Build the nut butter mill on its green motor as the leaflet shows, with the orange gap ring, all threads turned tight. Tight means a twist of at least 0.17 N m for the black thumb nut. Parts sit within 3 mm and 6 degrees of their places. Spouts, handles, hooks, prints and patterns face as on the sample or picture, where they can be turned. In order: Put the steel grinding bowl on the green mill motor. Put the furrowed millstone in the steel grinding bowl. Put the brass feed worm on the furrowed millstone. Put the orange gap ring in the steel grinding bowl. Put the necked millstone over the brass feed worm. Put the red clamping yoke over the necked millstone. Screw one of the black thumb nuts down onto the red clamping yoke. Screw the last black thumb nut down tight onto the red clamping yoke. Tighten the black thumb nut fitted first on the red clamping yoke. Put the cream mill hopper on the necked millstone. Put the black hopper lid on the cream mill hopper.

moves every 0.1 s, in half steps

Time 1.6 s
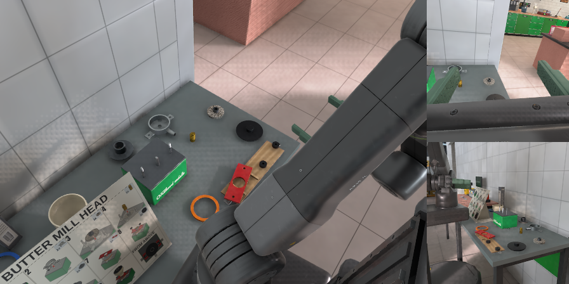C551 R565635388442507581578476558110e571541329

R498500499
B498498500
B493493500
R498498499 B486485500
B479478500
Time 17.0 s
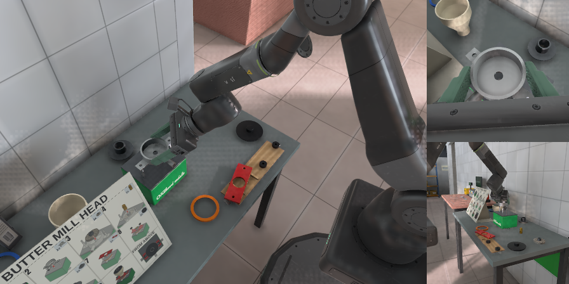C551 R466673385423563490487500599074e548551367

R503496499
hold
R503496499499500502500
R502496501
hold
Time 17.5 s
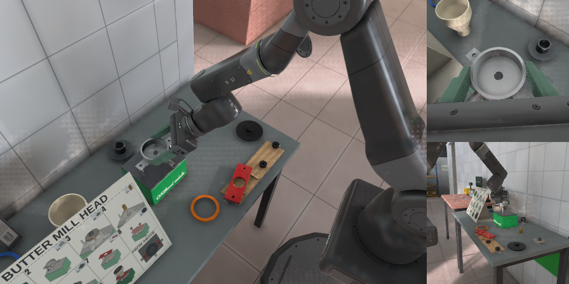C551 R466672385423563490487500599074e549551368

hold
R503498499
R503502499
R503506499
R502508501
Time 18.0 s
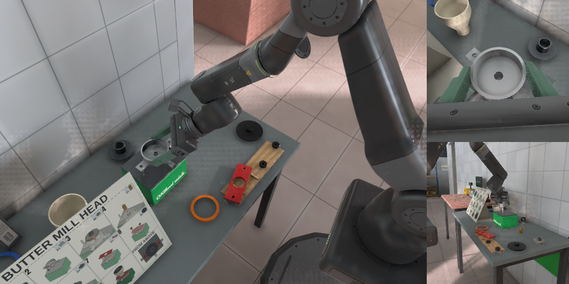C551 R466674385423563490487500599074e548552368

R502508501
R503508499
R503506499
R503508499
R503508499
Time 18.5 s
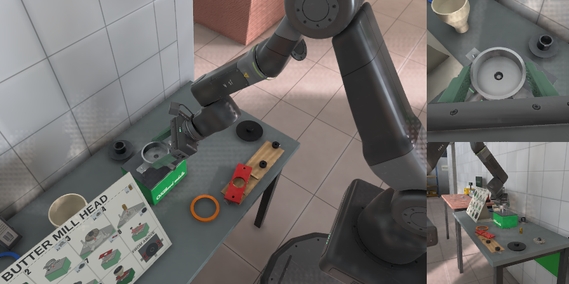C551 R466677385423563490487500599074e546554370

R503508499
R502508501
R502508501
R503508499
R503508499
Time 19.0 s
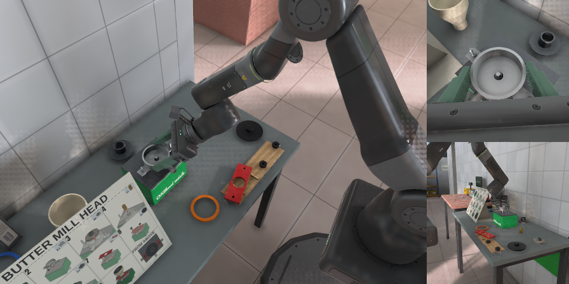C551 R466680385423563490487500599074e545556371

R503508499
R503508499
R503508499
R502508501
R500506500
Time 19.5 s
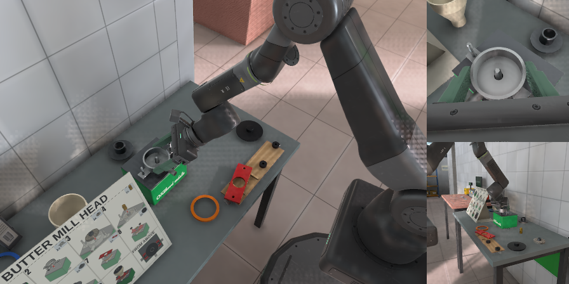C551 R466683386423563490487500599074e543558373

R503508499
R503510499
R503514499
R503496499
hold
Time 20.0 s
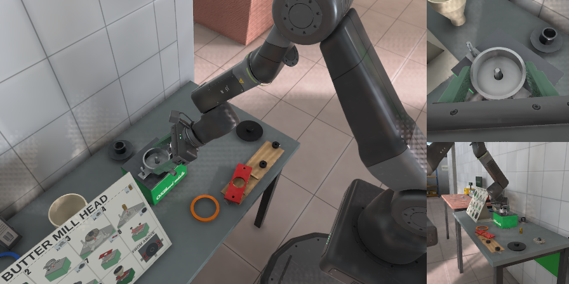C551 R466683385423563490487499599074e543559373

hold
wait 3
R503492499
R503488499
R503488499
hold
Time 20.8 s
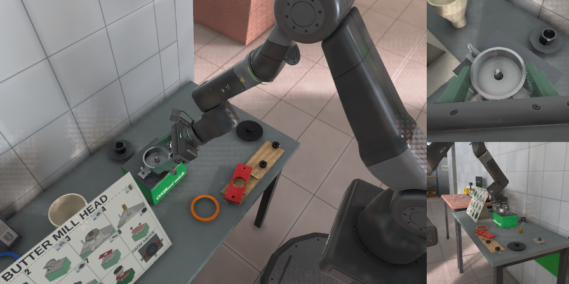C551 R467682385423563490487500599074e544558372

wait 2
R500500500
R500504500
R503508499
R503508499
R503512499
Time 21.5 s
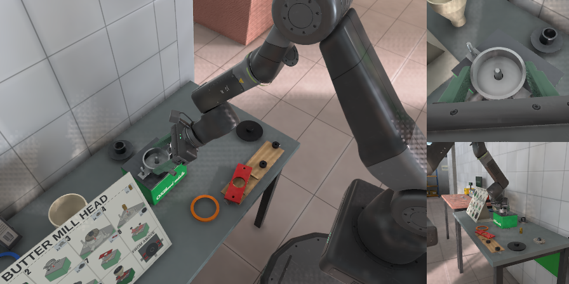C551 R466683385423563491487499599074e543559373

R503516499
R503496499
hold
hold
hold
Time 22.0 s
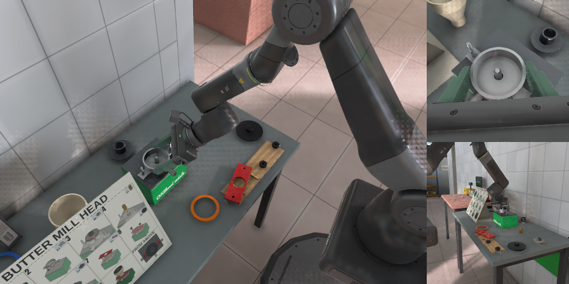C551 R466683385423563490487500599074e543559373

hold
hold
R503492499
R503488499
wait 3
R502498501
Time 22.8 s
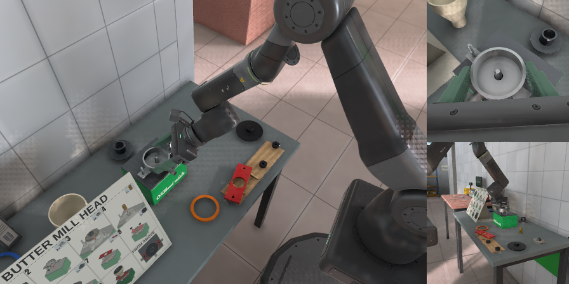C551 R466682385423563490487500599074e543558372

R502502501
R502506501
R503508499
R503510499
R503516499
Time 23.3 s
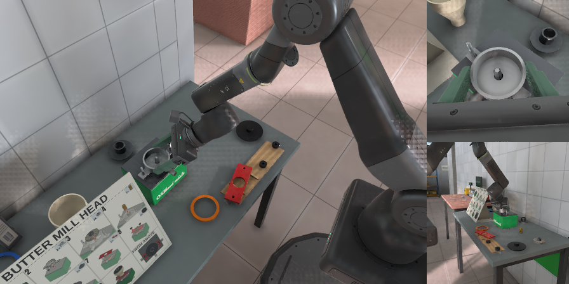C551 R466683386423563491487499599074e543559373

R503496499
hold
hold
hold
hold
hold
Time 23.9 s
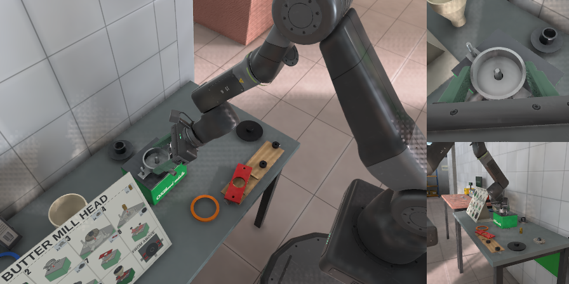C551 R466683385423563490487500599074e543559373

R503496499500500500509
hold
R503494499
R503494499499500502500
R501494498499494502500
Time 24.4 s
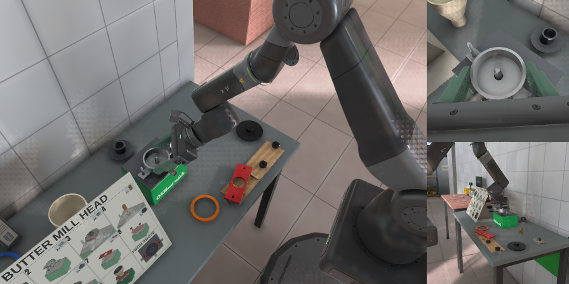C551 R467683385423563490487500599075e543559373

R500496500499488502500
R503496499500484500500
R503496499500478500500
R503496499500478500500
R503496499502480501500
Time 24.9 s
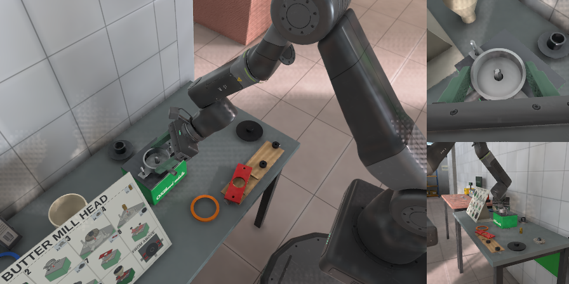C551 R466683385425563479474501596076e543560374

hold
R503496499499494502509
hold
hold
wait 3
R501498498502498501500
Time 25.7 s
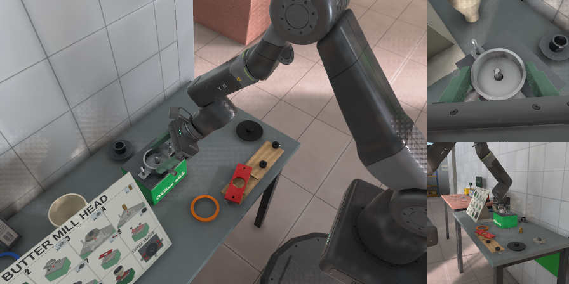C551 R466683385426563477471500596076e543560375

R501504498
R501508498501500498500
R502510501
R503508499501502498500
hold
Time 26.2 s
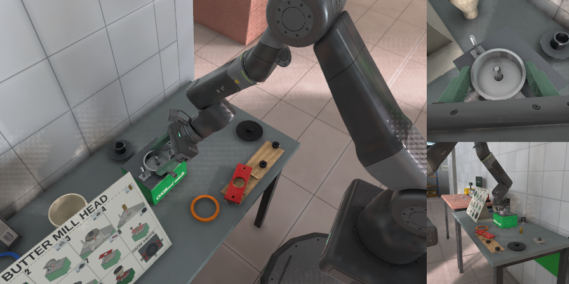C551 R466685385426564478471500596076e541562375

R503500499500502500500
hold
hold
R503496499
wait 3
R500498500500500500511
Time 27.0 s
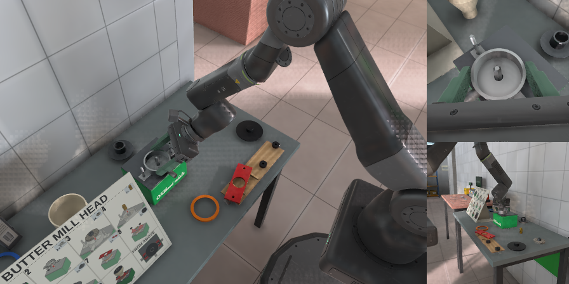C551 R466685385426564478472500596076e542561375

hold
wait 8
R503500499
hold
hold
hold
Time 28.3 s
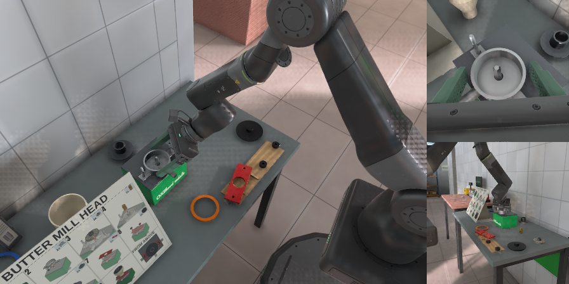C551 R466685385426564478472500596087e541562375

R510480501
R518462508500502500462
R536448526
R550452548
R557480569500502500500
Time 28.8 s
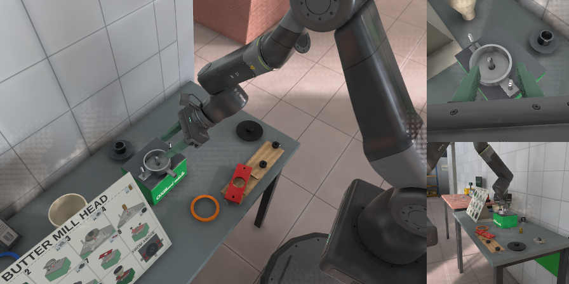C551 R475676393426564479473500596049e549555375

R555510581
R555528588501502498500
R555530590501504498500
R555532588
R555532588500504500500
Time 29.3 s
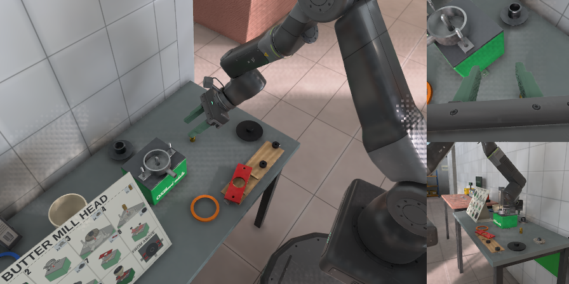C551 R489683416426565481475500597049e556560390

R555532588
R556532586
R553530587503504499500
R553530587
R556530586
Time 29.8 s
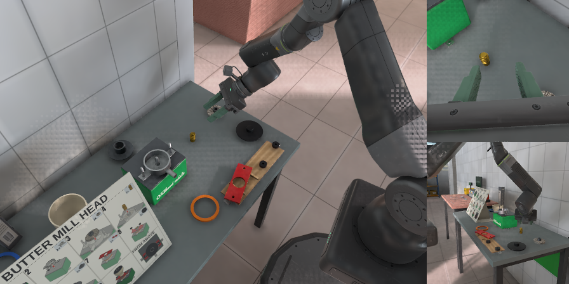C551 R504692440426565483477500597049e564570406

R556532586501504498500
R553530583
R546526576
R537520561500502500500
R525514540
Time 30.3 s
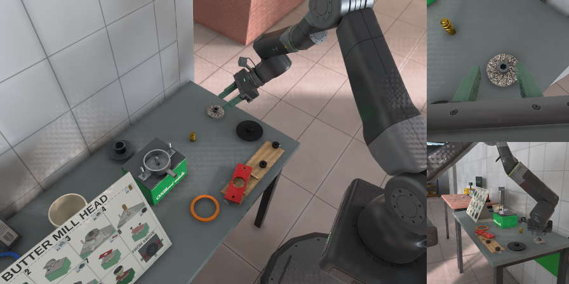C551 R516699460426565484479501598049e572582418

R513508517
hold
hold
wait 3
R499496497
hold
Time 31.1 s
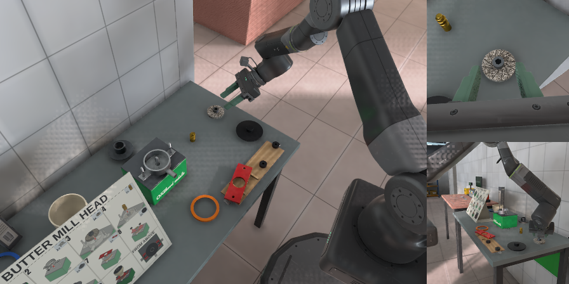C551 R517700462426565484480500598049e573583419

hold
hold
R489510496
R477522494
R471530493
R473528491
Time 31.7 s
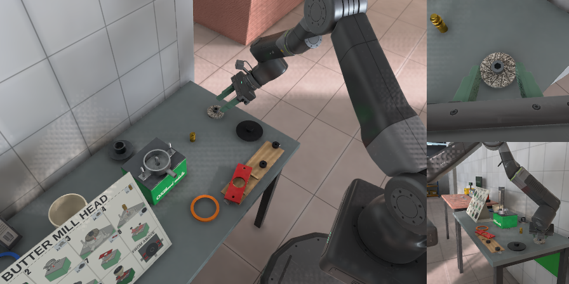C551 R513704461426566484480500598049e570587419

R478522491
R485516495
R492508497
hold
hold
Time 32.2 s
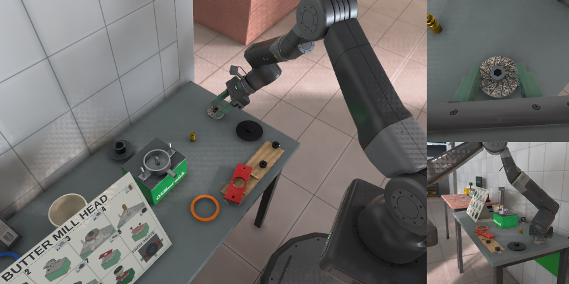C551 R509708460426566484480500598049e568590420

R501498498502500501460
R501498498502500501460
R501496498500500500460
hold
R501498498500500500460
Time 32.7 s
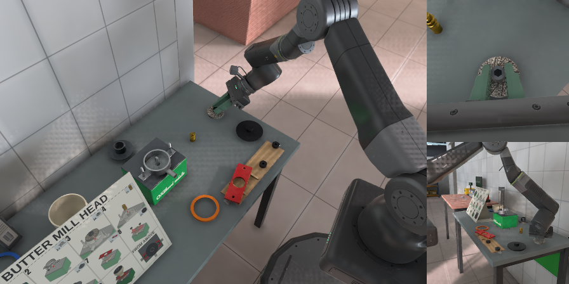C551 R509708460426565485480500598018e568590420

hold
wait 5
R499478497
R499452496500498500500
R495420490
R492404480500496500500
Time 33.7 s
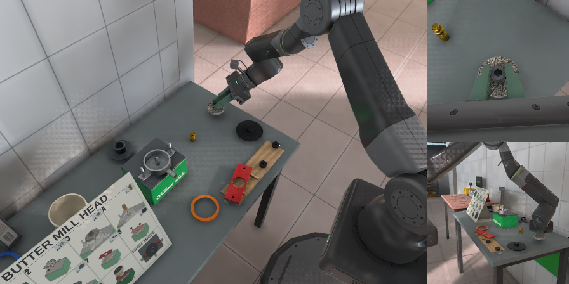C551 R509700459426565484479500598018e569583417

R482400467
R474406451500496500500
R464420436500494500500
R458434423500494500500
R452452415500496500500
